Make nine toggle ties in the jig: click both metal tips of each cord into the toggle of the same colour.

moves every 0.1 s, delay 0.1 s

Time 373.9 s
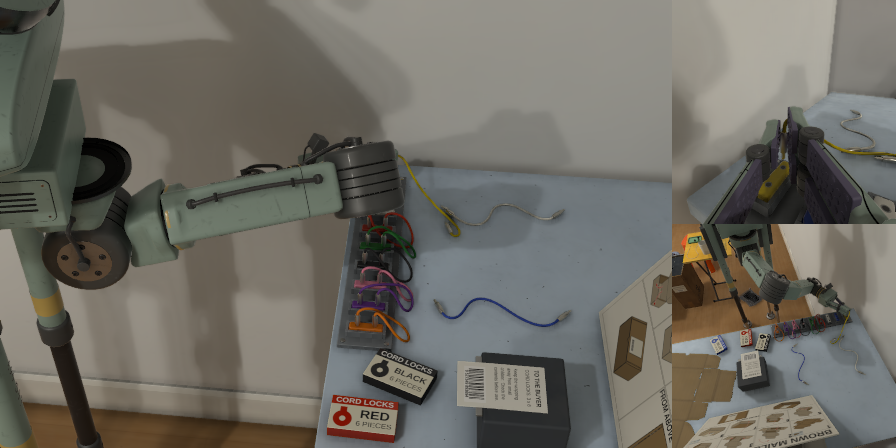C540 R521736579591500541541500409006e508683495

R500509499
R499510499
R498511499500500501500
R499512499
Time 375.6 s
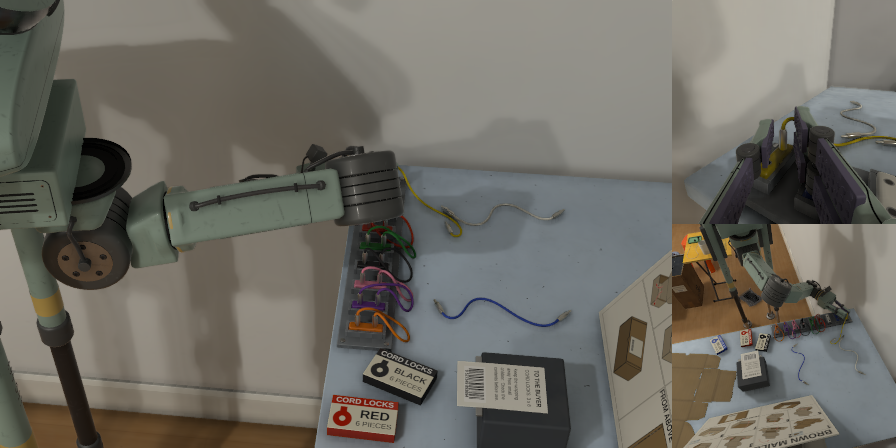C540 R520741579592500540540501408019e509687497

hold
R495497497499499502500
R490492494498499507500
R494479494495501519500
R501470495494504531500
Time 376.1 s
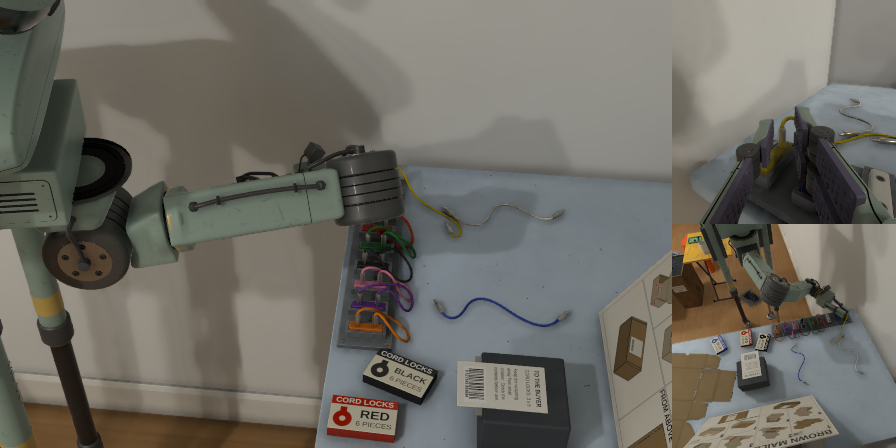C540 R518740577591505541541501409020e509685494

R509471494502510539500e495478455
R515479494510519540516
R520488492513526538500
R522492489514531536500
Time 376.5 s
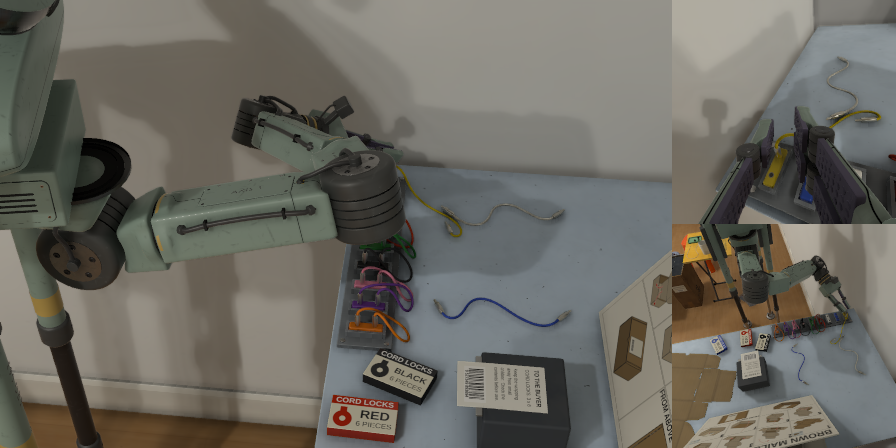C540 R521728575582550529521520404020e508678478

R521496486515534533500
R520498483514536531500e502518500
R519501480512536528500e500503497
R520501478512539527500e499497494
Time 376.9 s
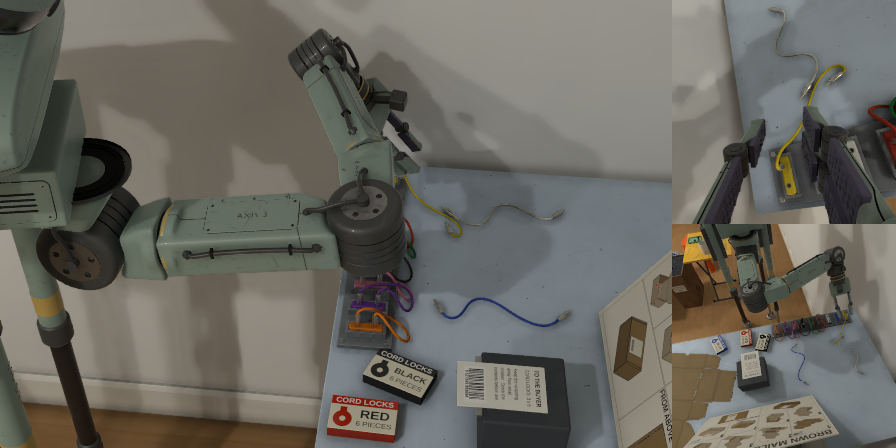C540 R530726569556582509460536416036e509687475

R520503476510540525500e498492491
R521506473509540525500e499499492
R523512472507537523500e500510491
R522518473504531521500e500511492
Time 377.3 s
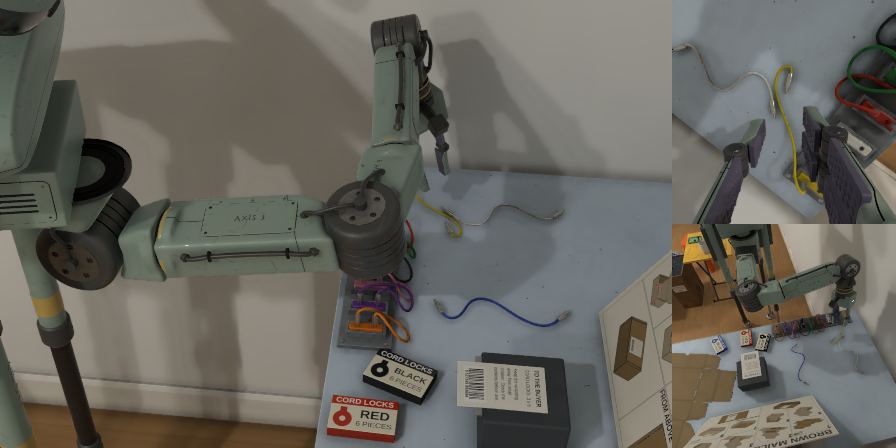C540 R539727559521598500410520461036e509685472

R518518479502520514500e499503492
R511512488501508505500e499498494
R505506494500503501500
R502502499
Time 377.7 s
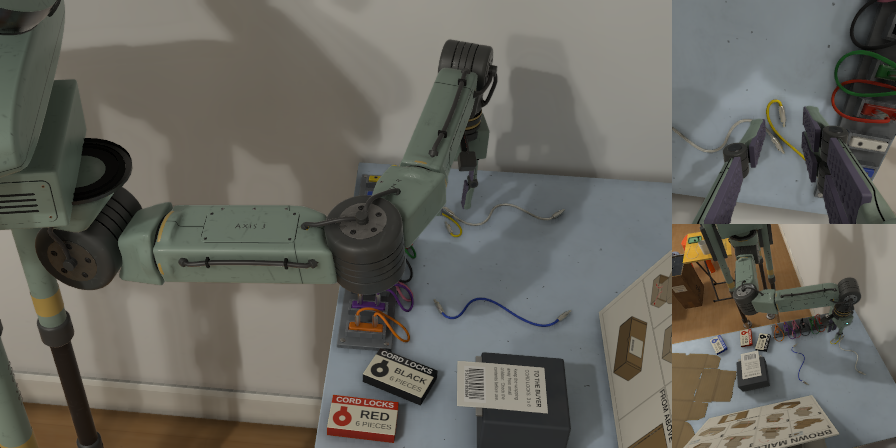C540 R547734550500600501400500492036e509688469

hold
hold
R499513504499490499478
R498526508499482499500
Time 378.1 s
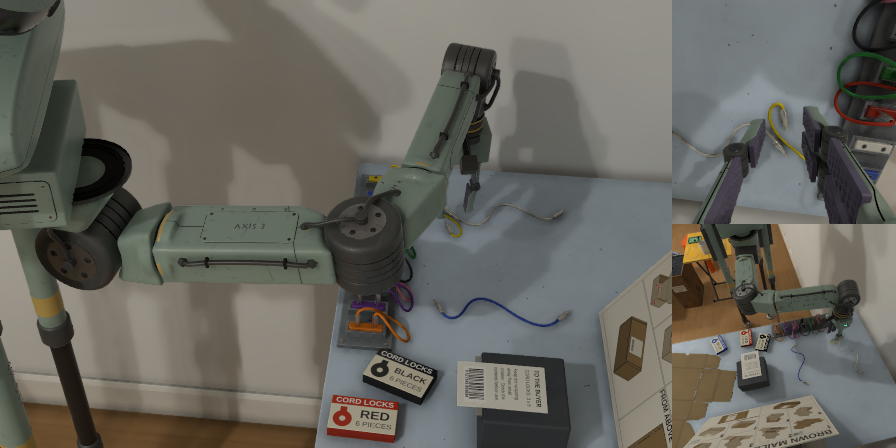C540 R547734550500600501400500493036e509688469

R497531507499487500500
R499527503500495500500
R500518501
R500509500
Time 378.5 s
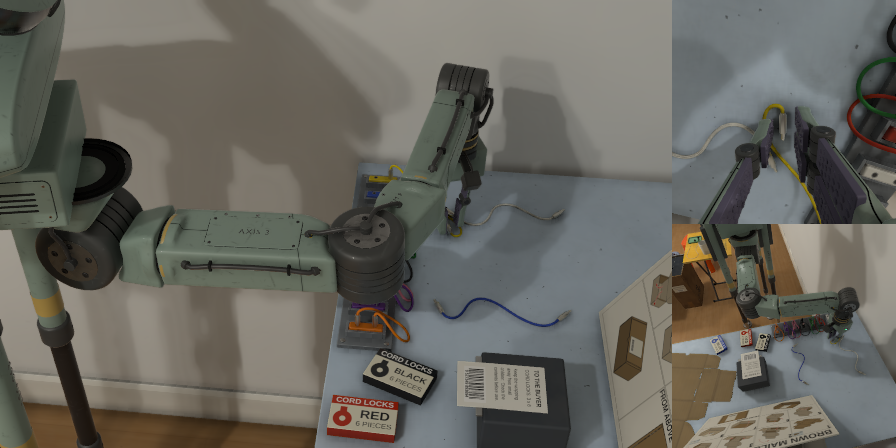C540 R546746552500600500403500476016e509694470

R500503500
hold
R500502500
hold
R500502500500500500486
hold
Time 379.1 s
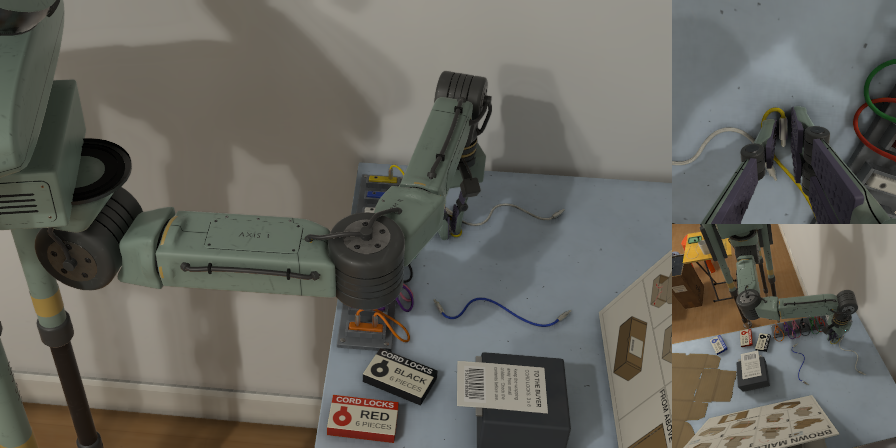C540 R546748552501600500403501476014e509696470

hold
hold
hold
hold
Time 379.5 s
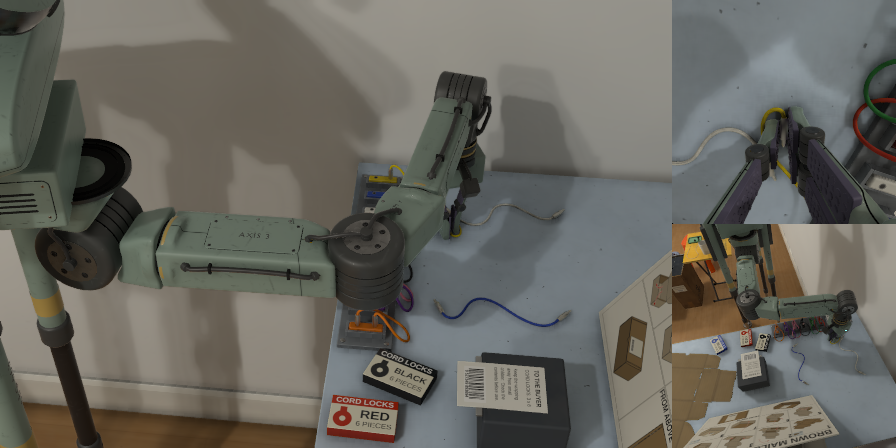C540 R546748552501600500403500476007e509696470

R500501500500500500500
R498499501500494500500e500496500
R495496502500488500500
R493496502500484500500
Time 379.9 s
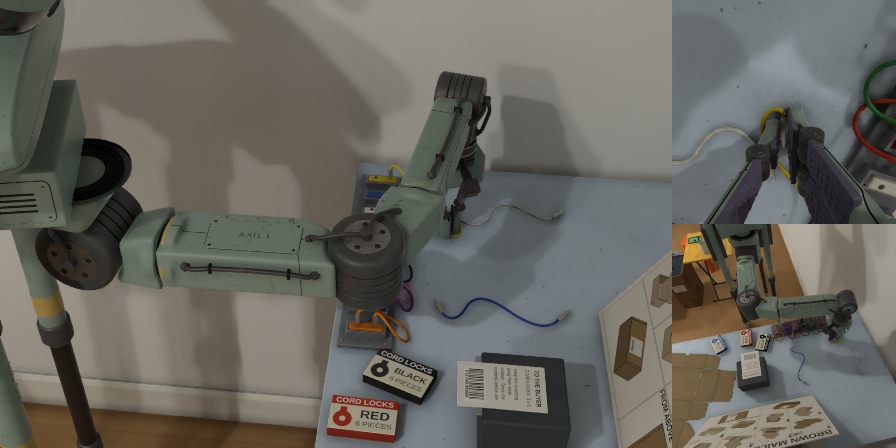C540 R546748552500600500404500472007e509695470

R491498502500482500500
R492502502500482501500
R493504502500484501511
R496503502500491500500
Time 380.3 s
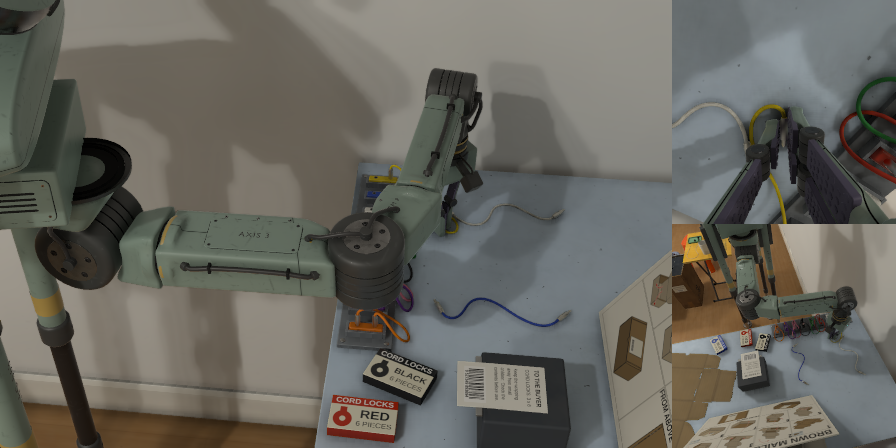C540 R543747553500600500414500449007e509695470

hold
R500500500500500500500
R501501499
R504501494
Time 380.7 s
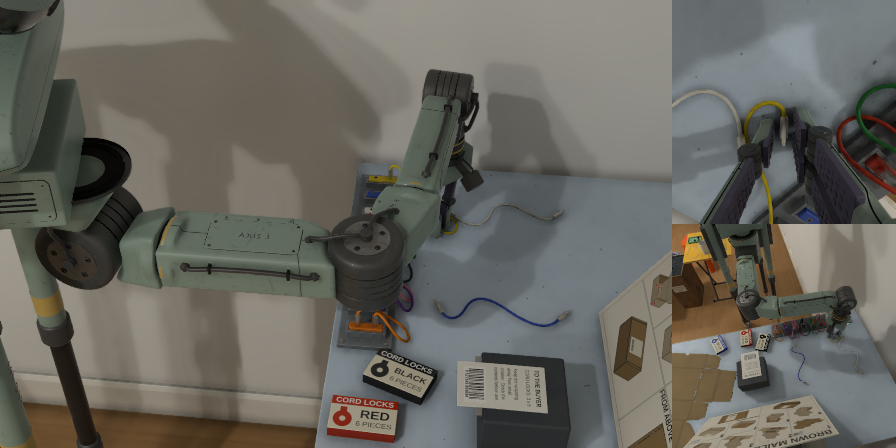C540 R542748554500600500418500442018e509696470

R507501489
R506501491
R503501496
hold
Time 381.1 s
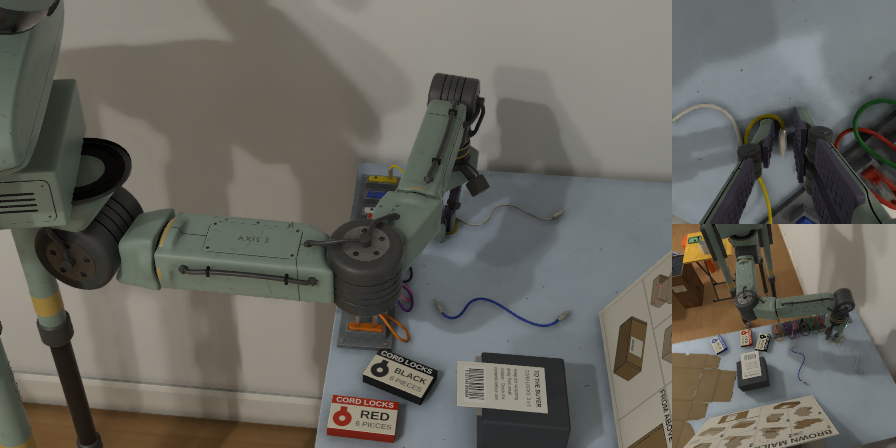C540 R543748550500600500418500442018e509696467

hold
hold
R501502500500501500500e500495501
R501502500500502500482e500496500
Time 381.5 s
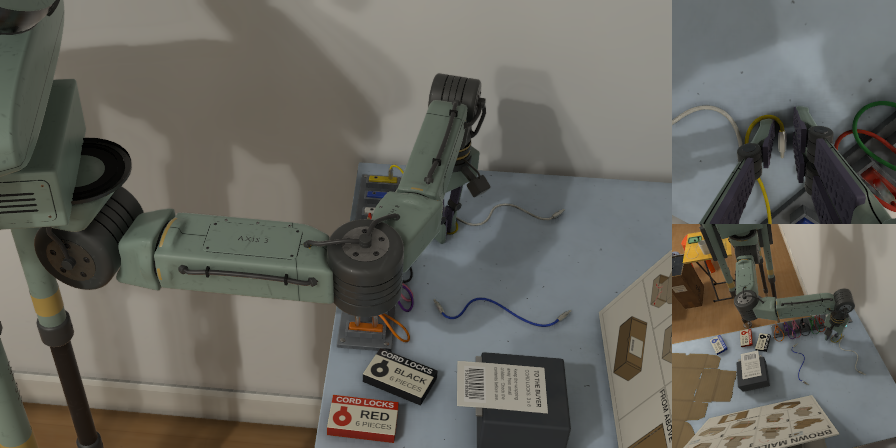C540 R544748550500600500418500442018e509696467

hold
R501502500
hold
hold
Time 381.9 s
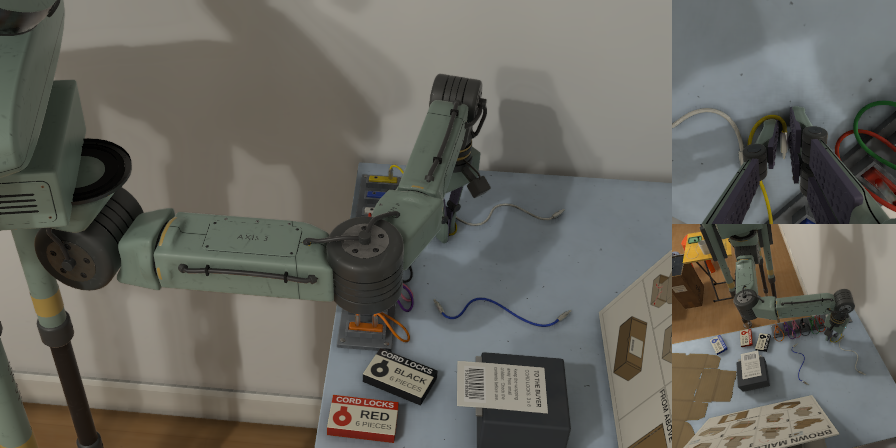C540 R544748550500600500417500444007e509695467

hold
hold
hold
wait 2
R499494501500499499500
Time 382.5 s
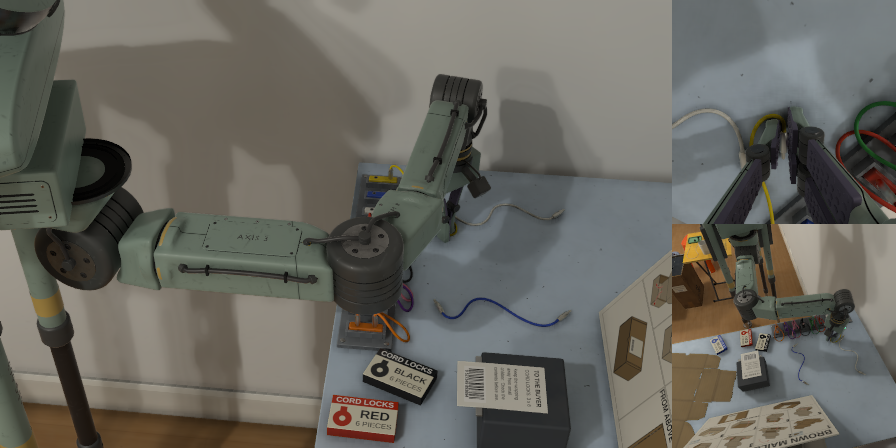C540 R544748550500600500417500444007e509695467

R498486503499497496500
R493475509497490486500
R487468516496482475500
R483470522494473467500e496464500
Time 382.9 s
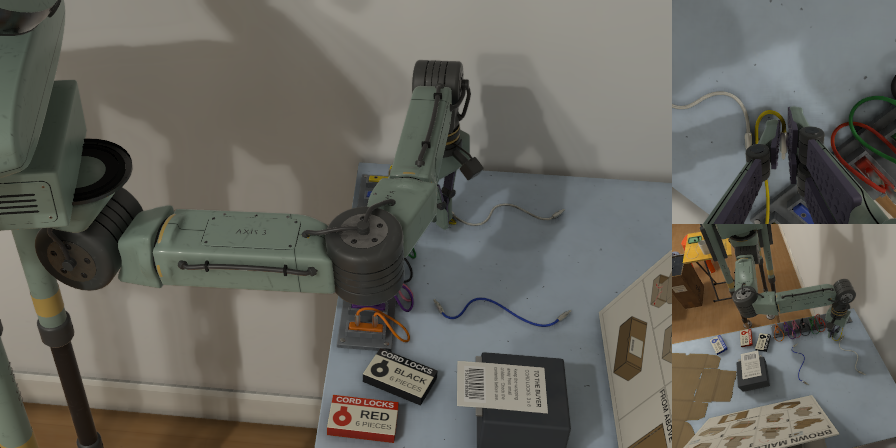C540 R542740553515599498424510435007e509691468

R481476524492468464500
R479481525491465462500
R478484526491466462500
R478487526491468461500
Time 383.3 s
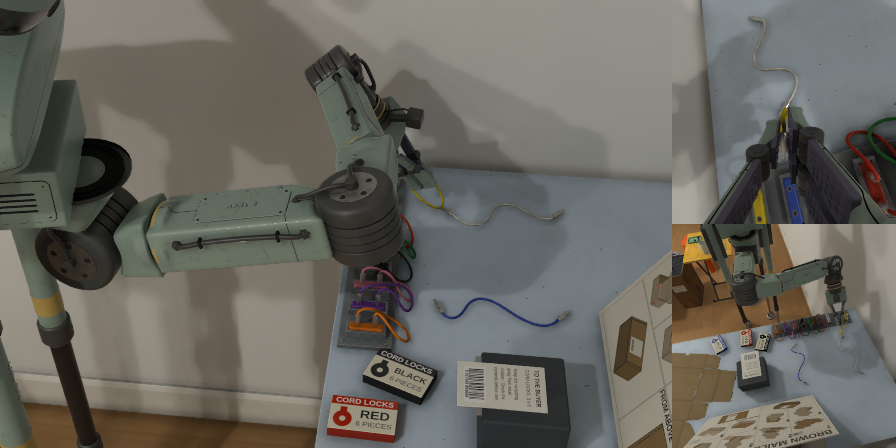C540 R534730563564577507475529408007e507677469

R477489526491469459500
R474492527492473456500
R471496526494478455500
R471508522497487463500
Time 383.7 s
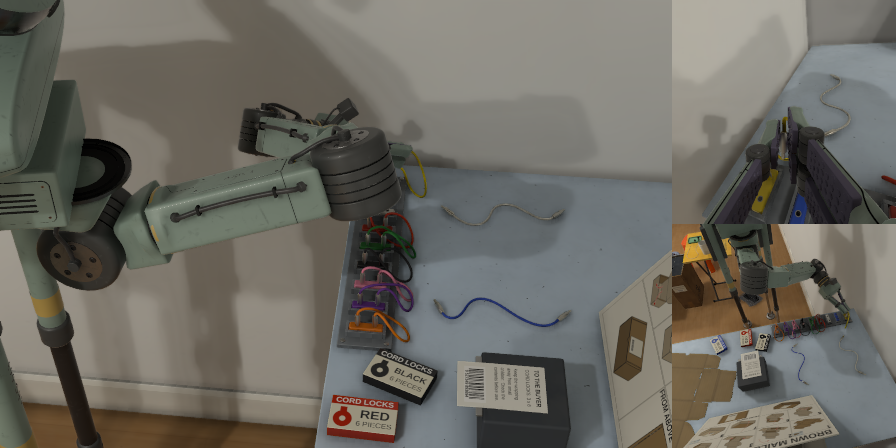C540 R523727574590529534531513406007e506668479

R475519515499495474500
R485522508500499486500
R494518503
R499510500
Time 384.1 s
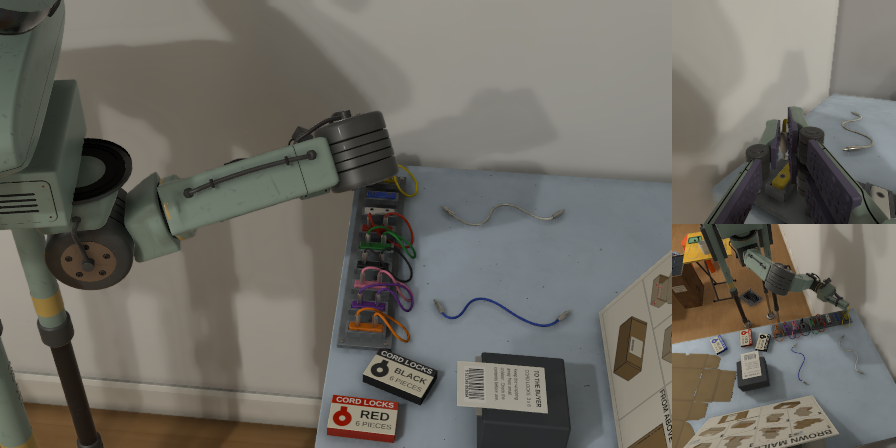C540 R514734580591499541541499409007e506677502

hold
hold
hold
hold
R500503500501500501500
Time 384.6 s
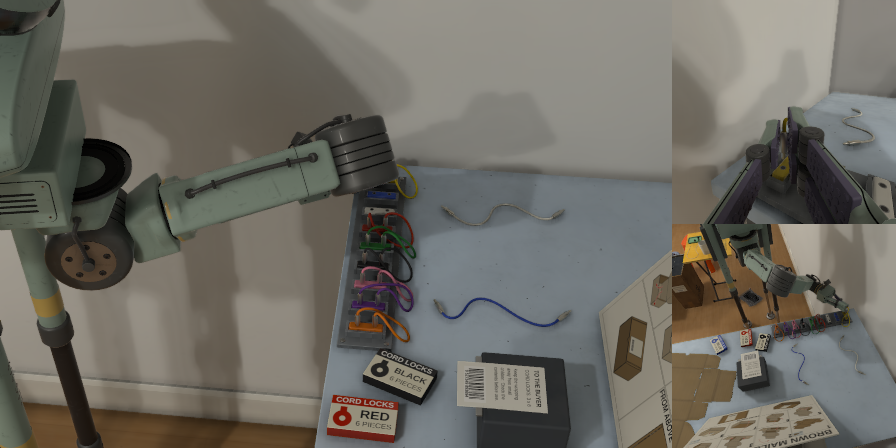C540 R514735580591500541541499409007e506679503

R500507500
R501509500
R500509500e499504506
R499509499
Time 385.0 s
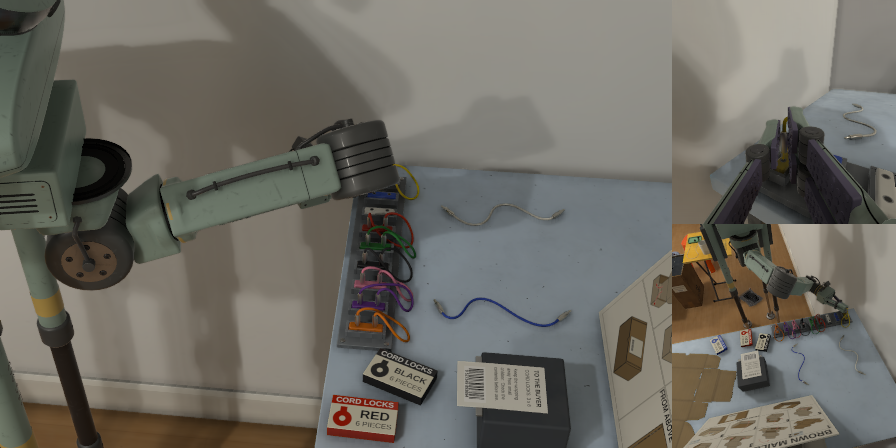C540 R514738580591500541541501409007e507681504

R498510499
R499512499
R499513499
hold
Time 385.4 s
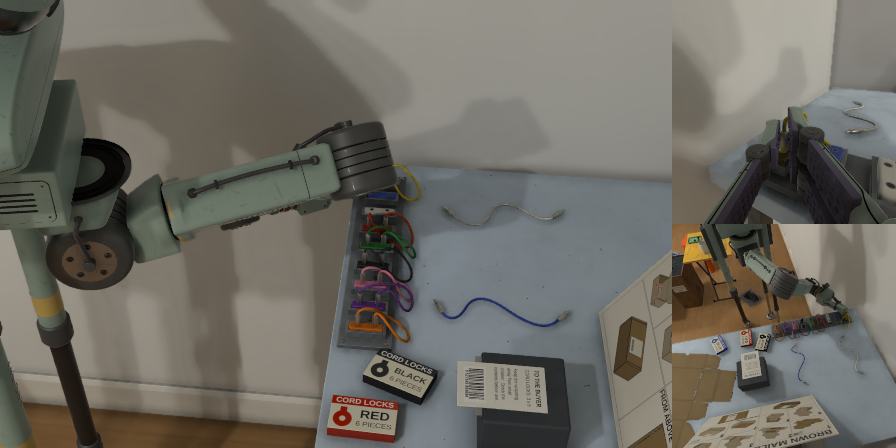C540 R514741580591498541541501409007e506683506

R500508499
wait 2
R500504499
R500501499499500503513
R499500499499500502500
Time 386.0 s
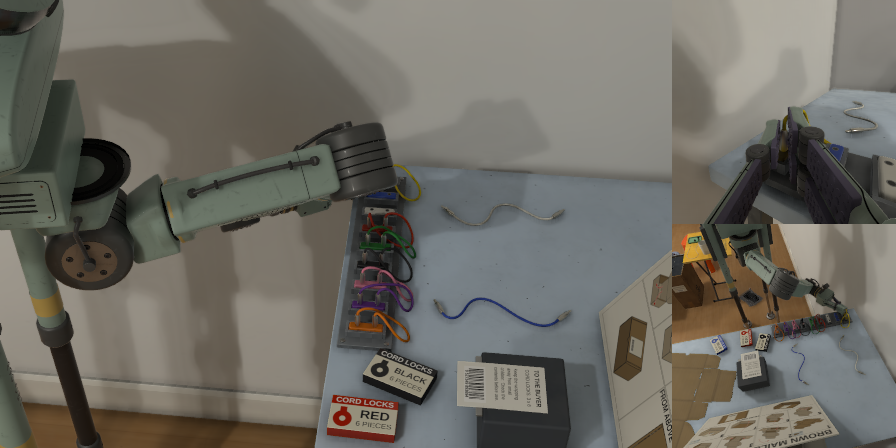C540 R514741580591498541541501409007e507684506

hold
hold
hold
hold
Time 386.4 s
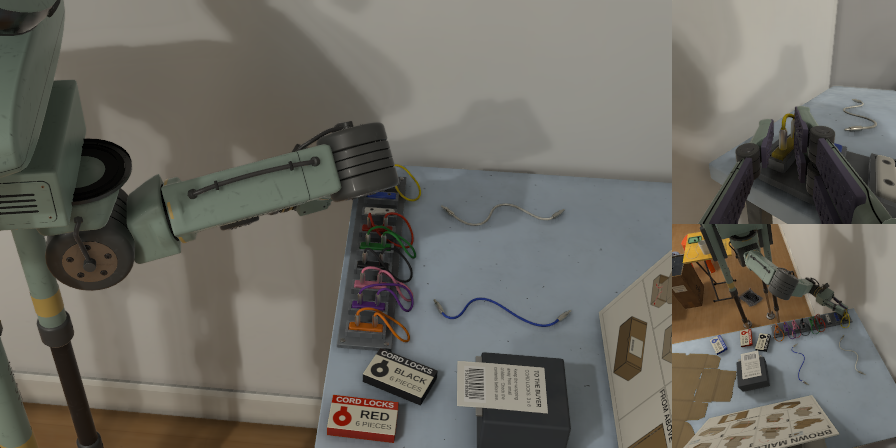C540 R513741579591500541541501409020e507683505

R495496497499500502500
R490491494497501507500
R496478494494502520500
R508467495492504532516
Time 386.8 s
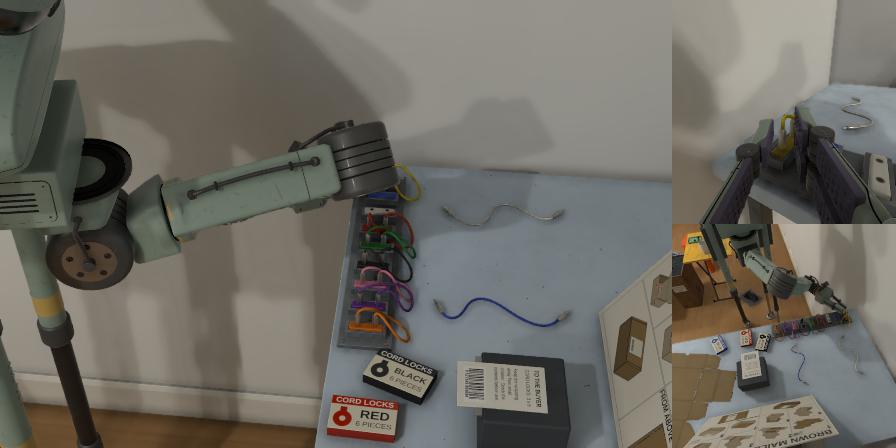C540 R511739578591505540540501409020e507681503

R521470494497511540500
R530480493503519543500e498492454
R537489492507526542500
R540494489509531540500
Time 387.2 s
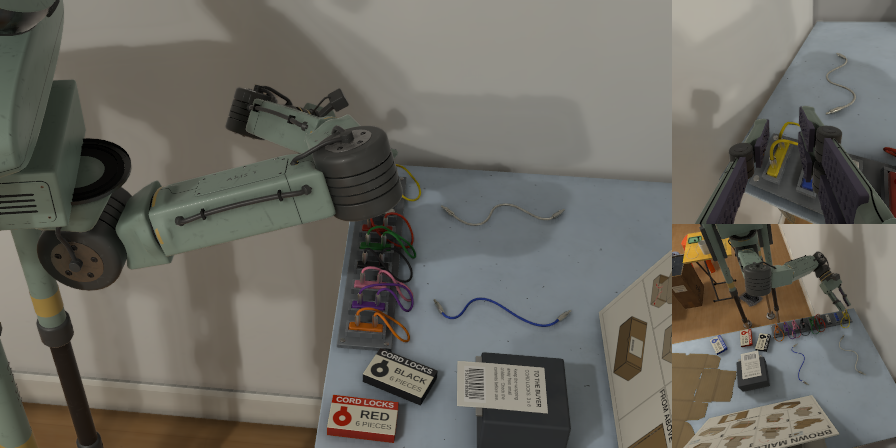C540 R519728576580555525520515403032e506670481

R542498485509535538500
R544500482509536535500
R548502481508538534500
R551505479507537532500e504517516
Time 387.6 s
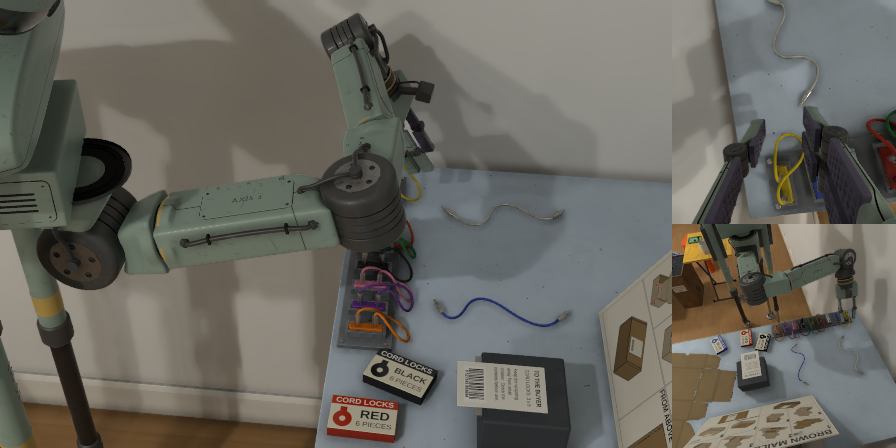C540 R537726570544590504461523411036e508679478

R551509480505531527500e502512519
R548512481504524520500
R536512485502514512500
R522509491500505504500
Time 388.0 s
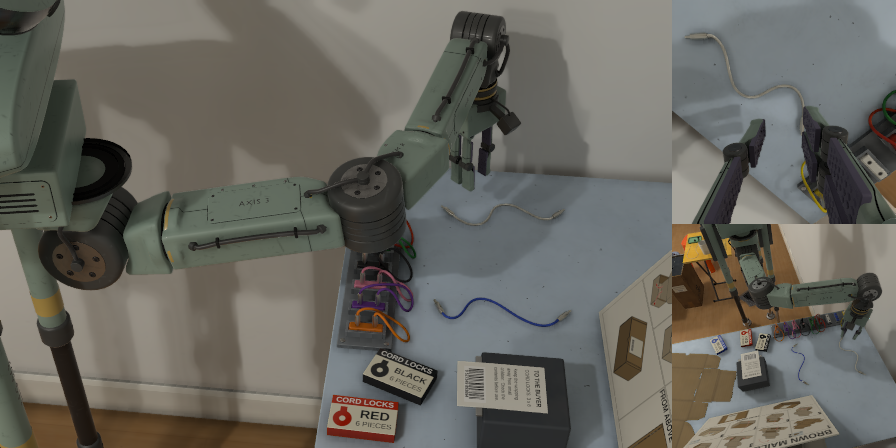C540 R558729561503600500419503441036e510685486

R510504496
hold
R501500500500500499500
hold
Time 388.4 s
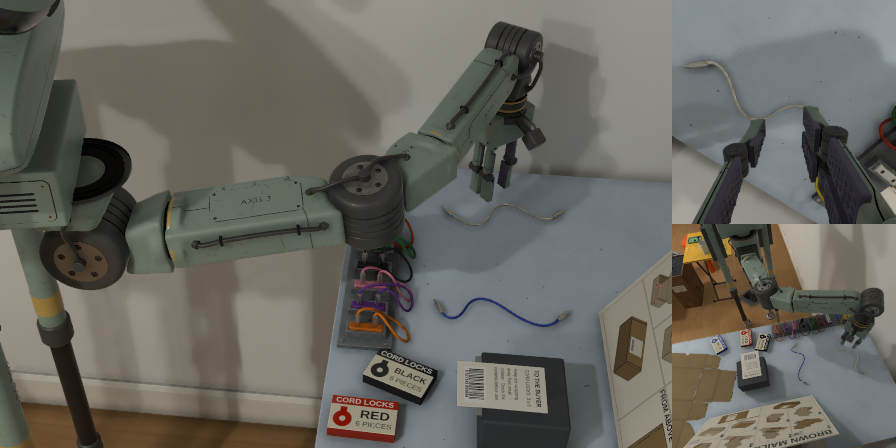C540 R564732559499600500417500445036e510687489

hold
B499501500
B490502500
B477505500
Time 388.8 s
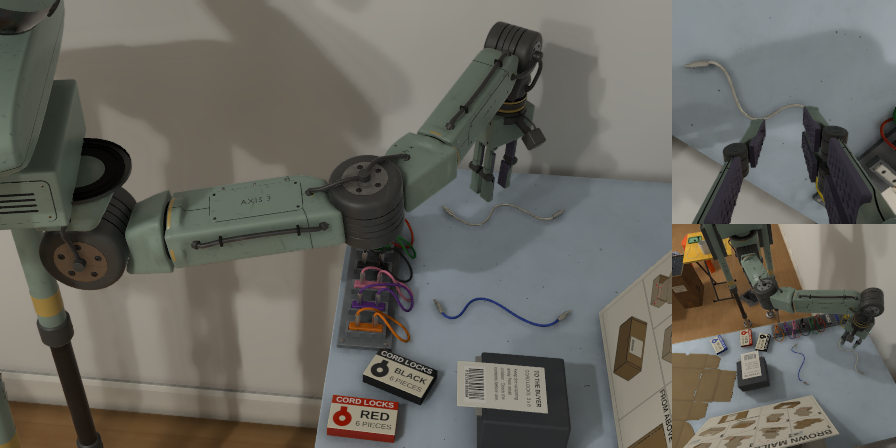C540 R564732559499600501417500445036e509687489

B466507500
B465507500
R500500500 B476505500
hold
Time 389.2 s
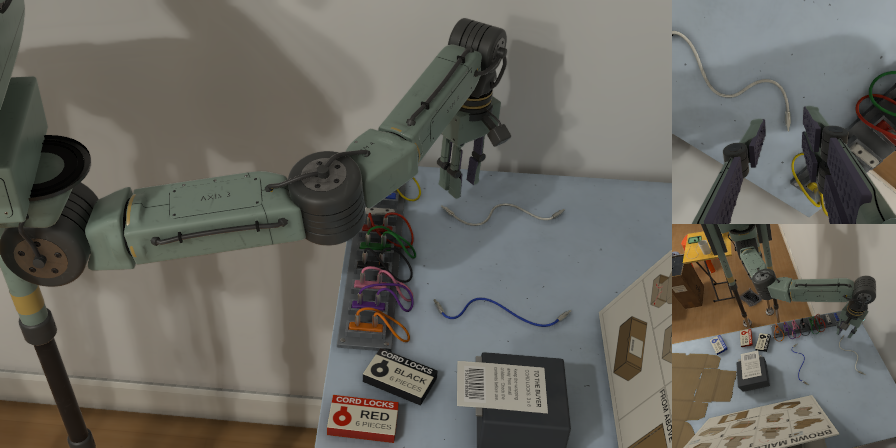C540 R550731561500600501417500445036e497687490

hold
hold
hold
hold
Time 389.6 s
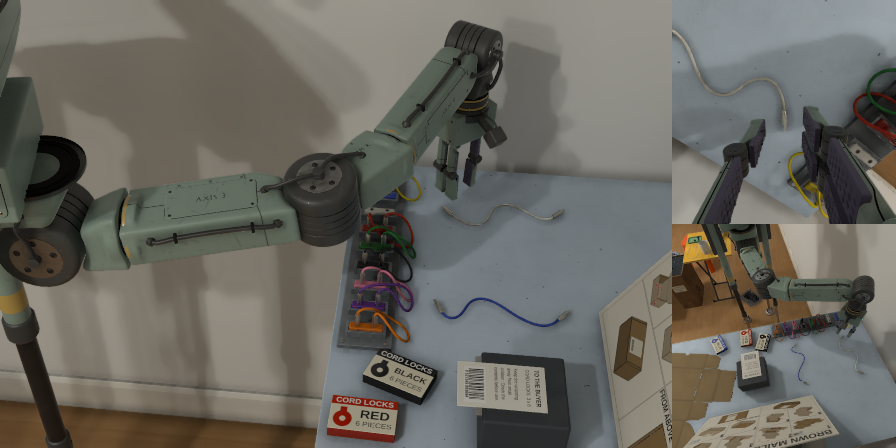C540 R550732560500600501417500445036e495687490

hold
R500519500500501500482
R500537500
R501539500499501500500
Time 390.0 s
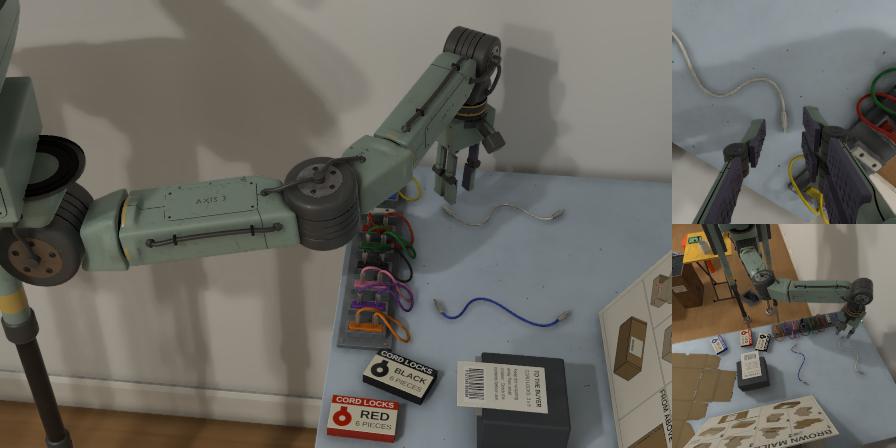C540 R549737561499600501416500445034e495689490

R500530500
R499517500
R500508500
hold
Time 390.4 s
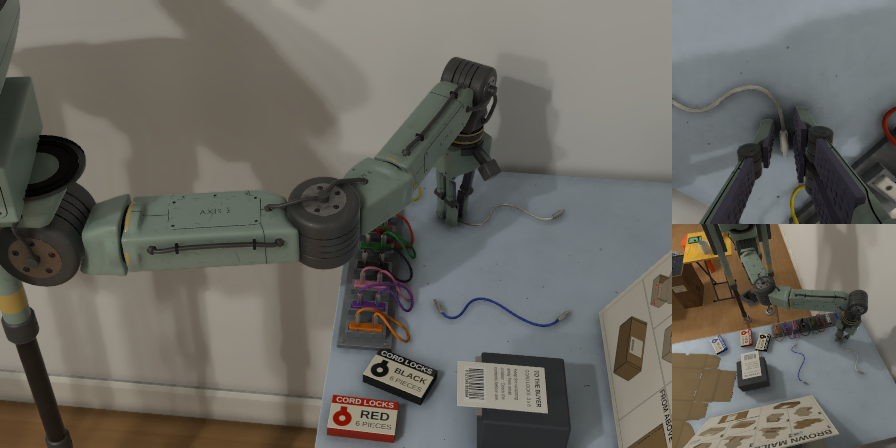C540 R549748561500600500416500446018e496696489

R500502500
R500502500500500500491
R500502500500500500491
R500502500500500500491
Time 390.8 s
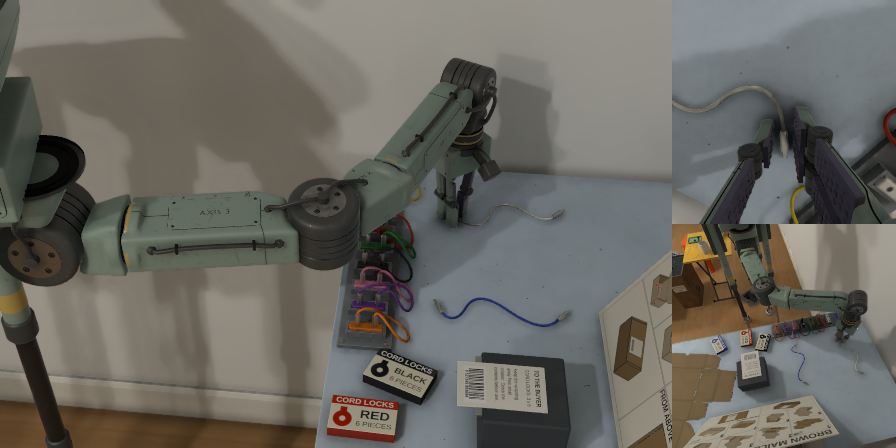C540 R549748561500600500416500446016e496696489

R500502500500500500487
hold
hold
hold
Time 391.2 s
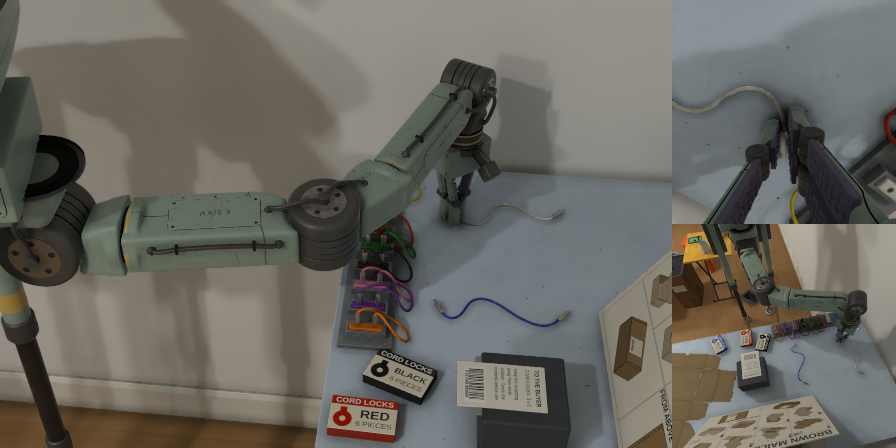C540 R549748561500600500416500446007e496696489

hold
hold
hold
R500494500e499492499
R498485500499498497500
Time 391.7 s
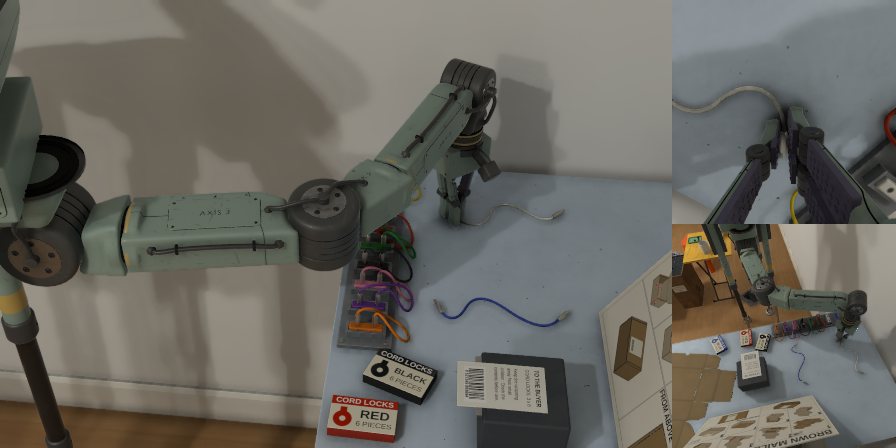C540 R549748561500600500416500446007e496696489

R494469498498492487500
R488456498496485477500
R482451496493477469500
R478453496489472463500e491461464
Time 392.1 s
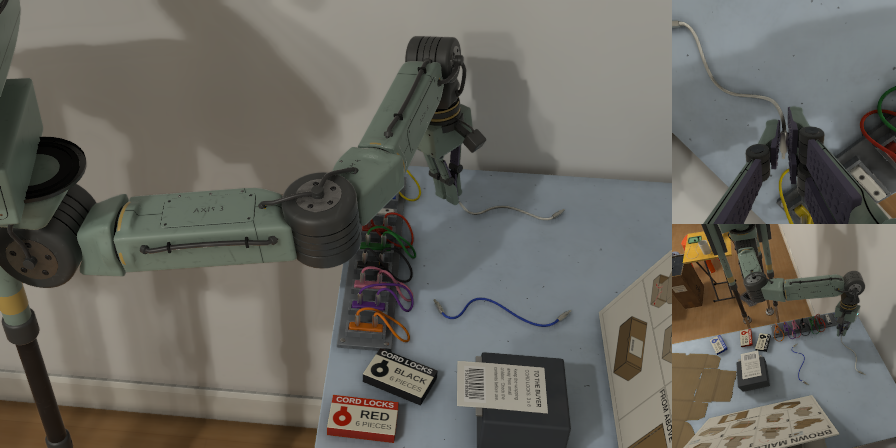C540 R546733560525597498428517433007e495688481

R475460497487471461500e488459469
R471463498484471459500
R467473497482473457500e489474483
R466484497482476457500e493485493
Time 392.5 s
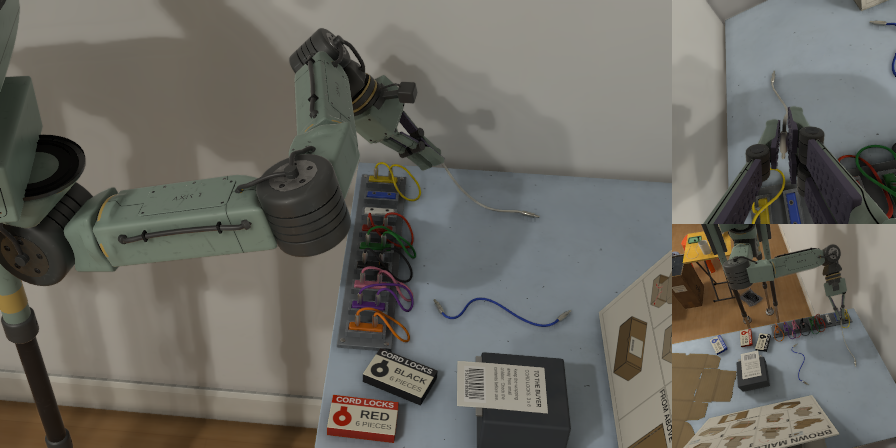C540 R535716558576565502479528407007e490671468

R469504499482482458500e500492515
R472522501483488458500e508502542
R476535502488493467500
R482543502495497481500
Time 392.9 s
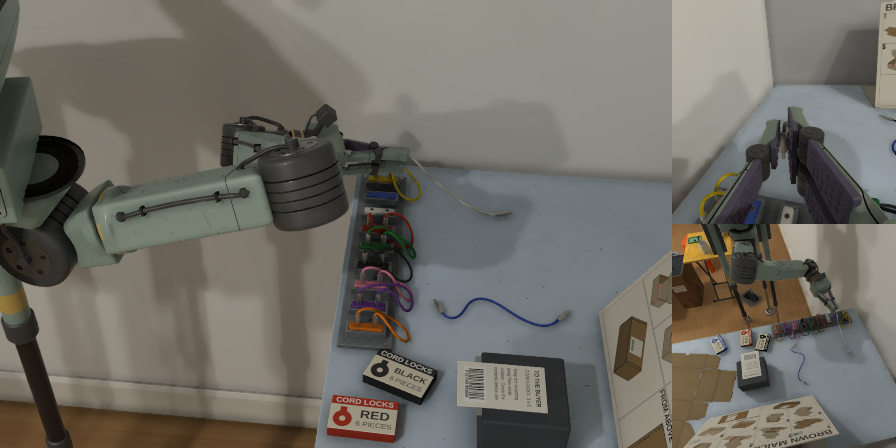C540 R522720558598511514514504401007e490668473

R490540501499500493500
R496528500
R499515500500500500500
hold
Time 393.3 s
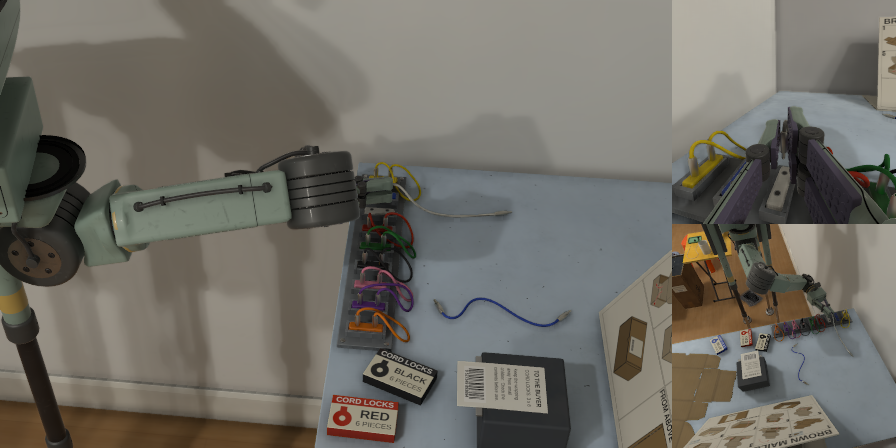C540 R518734558599500515515500401007e494680486

hold
R500500500
hold
hold
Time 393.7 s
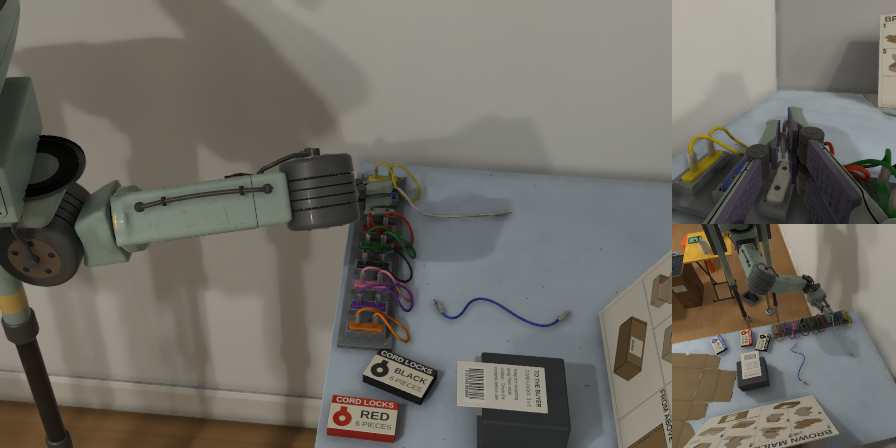C540 R518735558599500515515500401007e494681486

R501500499
hold
hold
hold
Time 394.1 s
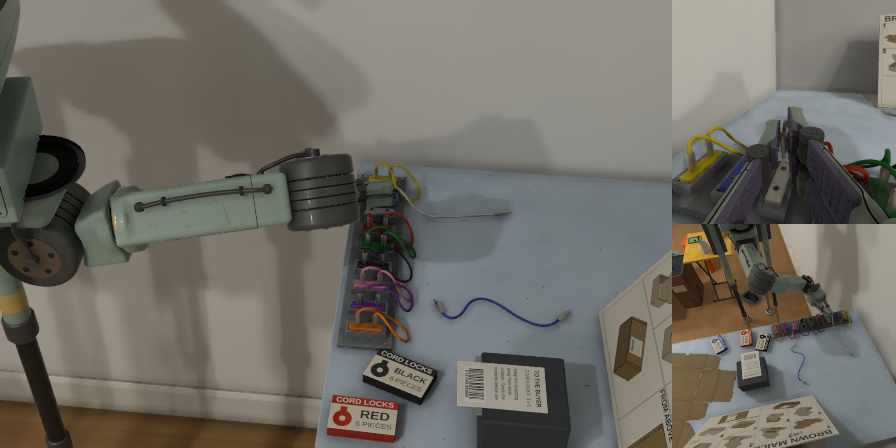C540 R518735558599500515515500401007e494681486

hold
hold
hold
hold
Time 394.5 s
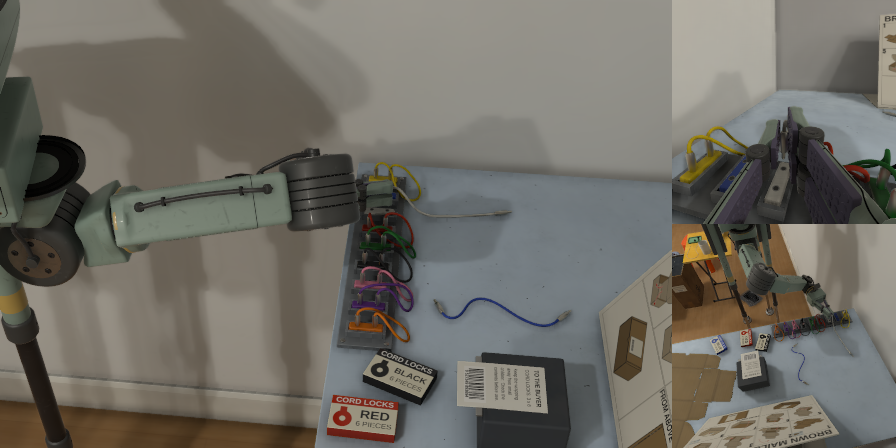C540 R518735558599500515515500401007e494681486

hold
hold
hold
hold
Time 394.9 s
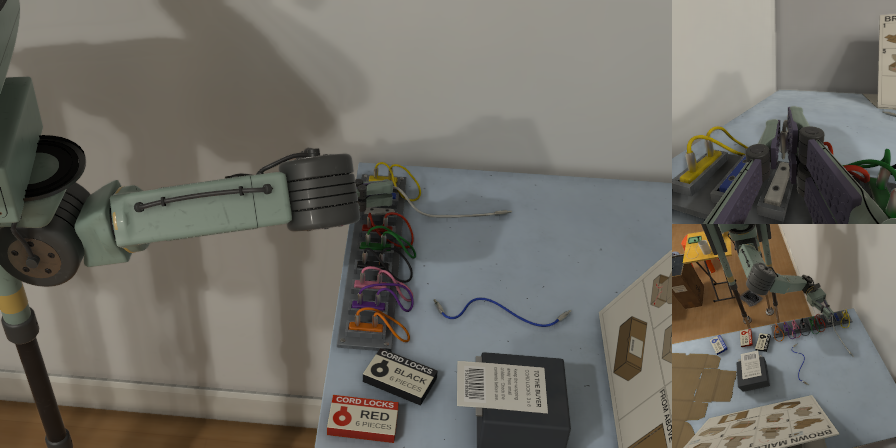C540 R518735558599500515515500401007e494681486

R500505500
R499509500
R500509500
R500508500
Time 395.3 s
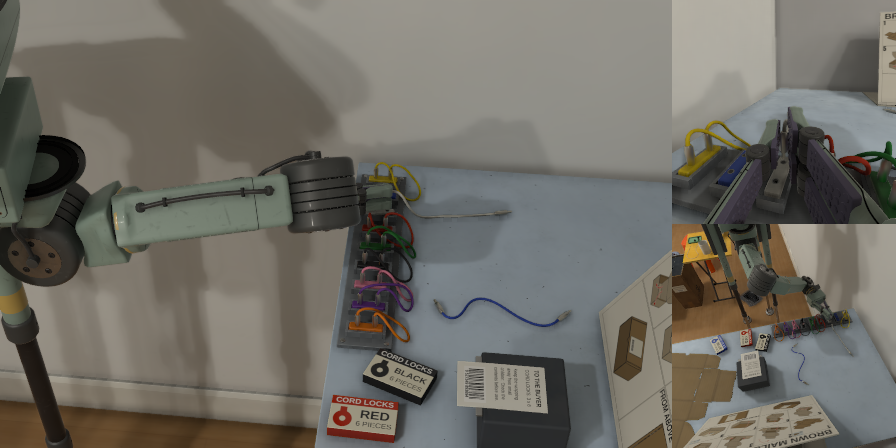C540 R518738557599500515515500401007e494682487

R499509499
R498511499
R498512499
R499512499
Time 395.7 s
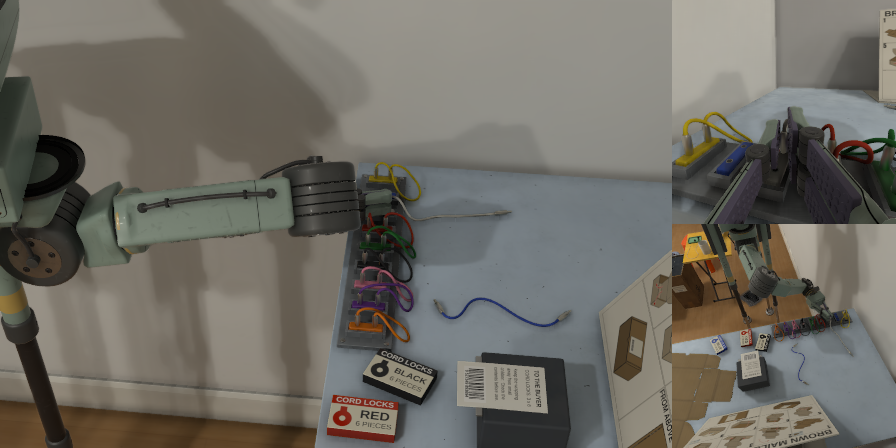C540 R518741557599498515515501401007e495685488

R499510499
R499509499
hold
hold
R499505499
